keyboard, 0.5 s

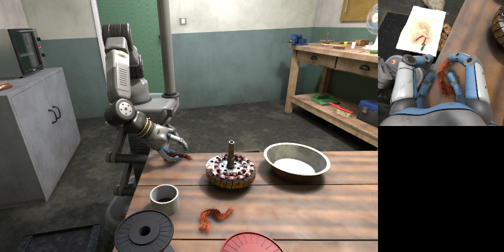R -51 380 660, 66 70 27, -20 51 -84, 43, tips 0 -28 123, 29 0 123, 0 28 123, -28 0 123. Camera 406, -2 41 91, 100 4 0

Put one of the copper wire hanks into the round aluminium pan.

> a2 f4 s2 x13 thumb 0 7 0 index -8 0 0 middle 0 -8 0 ring 8 0 0
